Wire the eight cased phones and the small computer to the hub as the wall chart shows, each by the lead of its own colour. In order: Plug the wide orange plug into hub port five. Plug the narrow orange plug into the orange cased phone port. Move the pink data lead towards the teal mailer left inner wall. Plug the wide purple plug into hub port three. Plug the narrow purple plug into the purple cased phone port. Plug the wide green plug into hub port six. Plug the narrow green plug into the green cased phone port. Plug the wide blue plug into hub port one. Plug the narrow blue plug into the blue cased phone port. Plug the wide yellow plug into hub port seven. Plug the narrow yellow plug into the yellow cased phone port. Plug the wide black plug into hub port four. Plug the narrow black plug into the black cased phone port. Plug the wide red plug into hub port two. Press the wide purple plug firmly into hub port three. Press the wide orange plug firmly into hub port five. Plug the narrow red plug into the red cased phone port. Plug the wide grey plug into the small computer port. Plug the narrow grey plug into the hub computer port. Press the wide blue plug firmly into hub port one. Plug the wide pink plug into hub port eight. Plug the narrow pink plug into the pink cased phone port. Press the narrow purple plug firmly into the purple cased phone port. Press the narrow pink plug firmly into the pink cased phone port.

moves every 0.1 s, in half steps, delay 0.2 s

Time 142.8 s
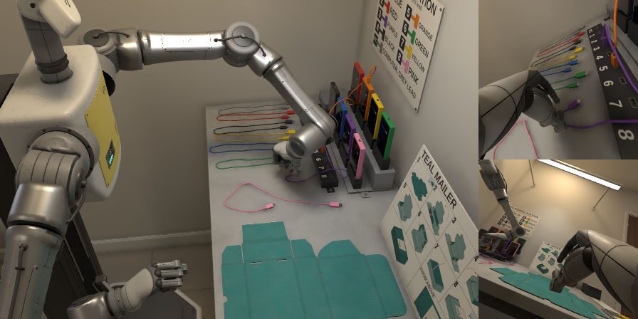C541 R456735414581545538547412502009t517533622i518568624m507547581r489544571e397689322 L529751524504600503551500414008t517466623i518432624m507453580r489456571e492652549

L513528510
L506526507
L500526504
L496524503501500498500
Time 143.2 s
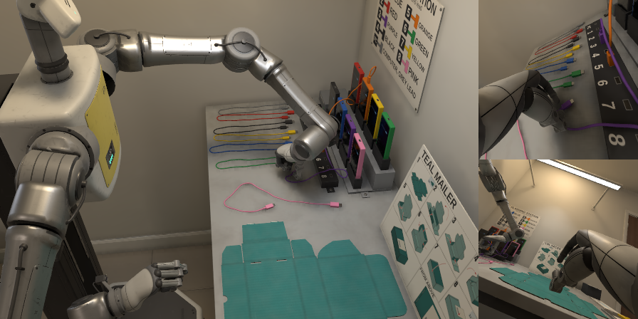C541 R456735413581545538547412502009t517533622i518568624m507547581r489544571e397689322 L532756526504600502554500416008t517466623i518432624m507453580r489456571e492657548

L497520501
Lt500499500i500500501
L497518501t501492498i501507498m500500498r500500498
Lt501484496i502514495m500500496r500500497
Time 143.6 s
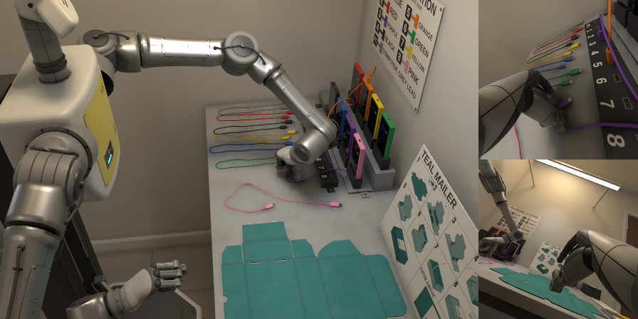C541 R456735413581544538547412502009t517533622i518568624m507547581r489544571e397689322 L532758526505600503554500416007t517466621i519433622m507453580r489456571e492658547

Lt502476492i504521490r500500497
Lt503470486i505526483m500500497r500500497
Lt503470486m500500497r500500497
Lt503472487i505523485m500500497r500500497
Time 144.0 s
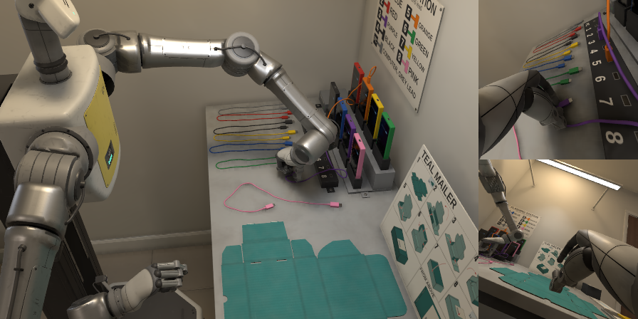C541 R456735413581545538547412502009t517533622i518568624m507547581r489544571e397689322 L532758526505600503554500416000t519457618i520442619m507453576r489456568e492659547

Lt503472487m500500497r500499497
Lt503472487i505524485m500500497r500499497
L496510505t503472486i505524484m500500497r500499497
L496498505t503471485i505524483m500500497r500499497
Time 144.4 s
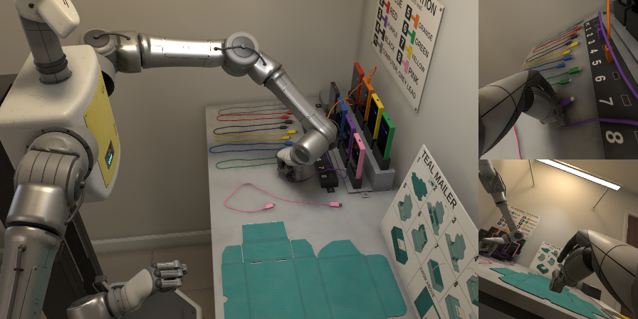C541 R456735413581545538547412502009t517533622i518568624m507547581r489544571e397689322 L532758526505600503554499416000t519457619i520442619m507453573r489456564e492659547

L496480505t504470484i506525482m500499497
L496446505t504470483i506526481r500499498
R496498500 L497422501t504469482i506527480r500499499
L496440500t504469482m500499499
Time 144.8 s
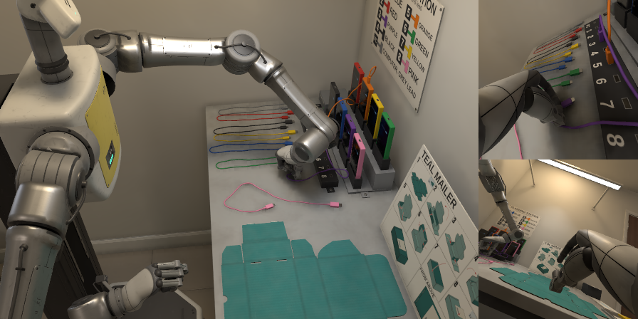C541 R457735414581545538548412502009t517533622i518568624m507547581r489544571e397689322 L532756526505600503554500416000t519456621i520442621m507453569r489454561e492657548

L497476501t504468481i506528479
Lt504468481
Lt504468480i507529477
Lt505468480
